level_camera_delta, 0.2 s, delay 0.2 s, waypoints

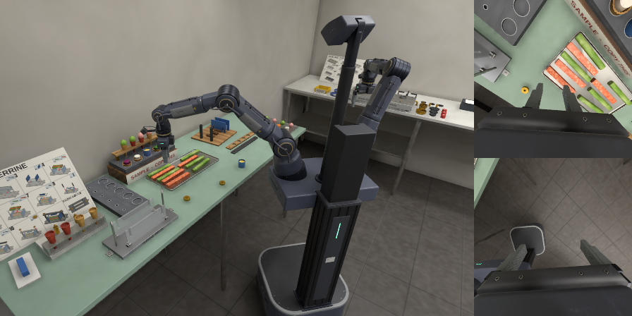R 756 575 1649, 0 100 0, 98 0 21, 110. L -318 716 1213, 0 100 0, -5 0 100, 40. Base. Camera 888, 2 50 86, 100 -3 0

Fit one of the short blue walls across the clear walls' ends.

R499499499500500500500 L500500499500500500500 B560455416
